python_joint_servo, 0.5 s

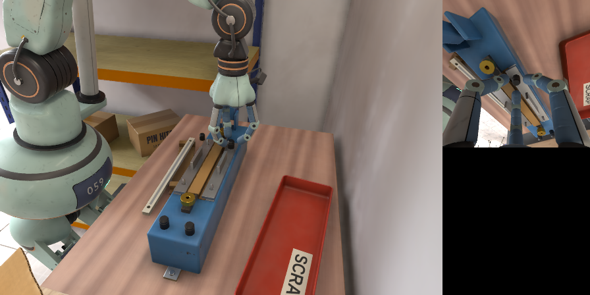R joints -8 10 113 -2 47 66, 402 59 112, 0 0 -100, 55 -83 0, 28, tips 0 -22 147, 19 11 146, -19 11 147. Torso joints 208. Base. Camera 570 -490 453, -28 79 -54, 94 33 1
arm.servo_j([-0.144, 0.172, 1.968, -0.035, 0.827, 1.153])
arm.gripper.move(0.028)
arm.move_thumb(0.000, -0.022, 0.147)
arm.move_index(0.019, 0.011, 0.146)
arm.move_middle(-0.019, 0.011, 0.147)
torso.move(0.208)
base.move(0.000, 0.000, 0.000)

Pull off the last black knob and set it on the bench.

arm.servo_j([-0.142, 0.189, 1.978, -0.029, 0.797, 1.148])
arm.gripper.move(0.020)
arm.move_thumb(0.000, -0.016, 0.147)
arm.move_index(0.016, 0.009, 0.147)
arm.move_middle(-0.015, 0.009, 0.147)
